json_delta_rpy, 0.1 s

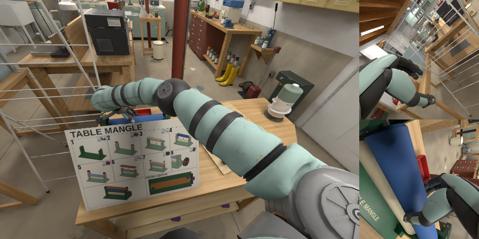R 631 -143 120, -37 -43 -83, 92 -31 -25, 40, tips 13 12 105, 18 64 105, 4 66 105. L 497 398 361, 39 0 -92, -92 0 -39, 46, tips 12 -10 105, 17 -69 106, 3 -69 105. Base. Head -31 37. Camera 142 -43 600, 59 -42 -69, -52 -85 7

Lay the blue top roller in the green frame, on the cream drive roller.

{"right": {"position": {"x": -0.2, "y": -0.3, "z": -1.0}, "grip": 0.32}}
